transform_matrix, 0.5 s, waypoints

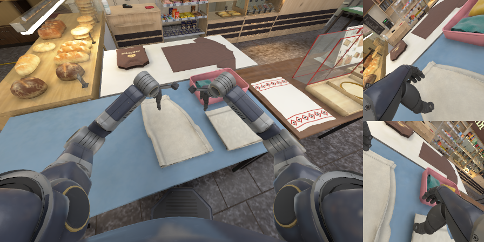R 572 -120 132, 1 0 -100, 100 7 1, 69, tips 15 5 124, 21 89 125, 4 89 125, -13 90 122, -27 92 108. L 573 122 135, 0 0 -100, -99 -12 0, 69, tips 15 -5 124, 21 -89 125, 4 -89 125, -12 -90 122, -28 -92 108. Base. Head 0 54. Camera 106 0 612, 58 0 -81, 0 -100 0
right matrix: -0.074 0.997 0.006 0.572 0.997 0.074 0.004 -0.120 0.004 0.007 -1.000 0.132; gripper: 0.069; thumb: 0.015 0.005 0.124; index: 0.021 0.089 0.125; middle: 0.004 0.089 0.125; ring: -0.013 0.090 0.122; little: -0.027 0.092 0.108
left matrix: 0.115 -0.993 0.004 0.573 -0.993 -0.115 0.004 0.122 -0.004 -0.004 -1.000 0.135; gripper: 0.069; thumb: 0.015 -0.005 0.124; index: 0.021 -0.089 0.125; middle: 0.004 -0.089 0.125; ring: -0.012 -0.090 0.122; little: -0.028 -0.092 0.108
base: 0.000 0.000 0.000
head: 0.001 0.948

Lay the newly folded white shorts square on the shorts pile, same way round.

right gripper: 0.068
left matrix: 0.115 -0.993 -0.003 0.573 -0.993 -0.115 -0.002 0.120 0.001 0.003 -1.000 0.133; middle: 0.004 -0.088 0.125; ring: -0.012 -0.089 0.122
base: -0.047 -0.092 0.251
